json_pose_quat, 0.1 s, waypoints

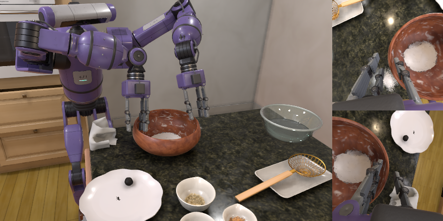R 578 150 1026, 41 -12 -90, 1 -99 14, 40. L 578 396 1039, 41 7 -91, 0 -100 -8, 40. Camera 1385 -34 1493, -84 31 -44, 34 94 2
{"right": {"position": [0.578, 0.150, 1.026], "rotation": [0.066, 0.976, 0.017, 0.208], "gripper": 0.040}, "left": {"position": [0.578, 0.396, 1.039], "rotation": [0.039, -0.977, 0.007, -0.209], "gripper": 0.040}}

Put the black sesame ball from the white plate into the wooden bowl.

{"right": {"position": [0.596, 0.144, 1.066], "rotation": [0.068, 0.975, 0.017, 0.209], "gripper": 0.039}, "left": {"position": [0.573, 0.438, 1.092], "rotation": [0.043, -0.977, 0.009, -0.206], "gripper": 0.039}}
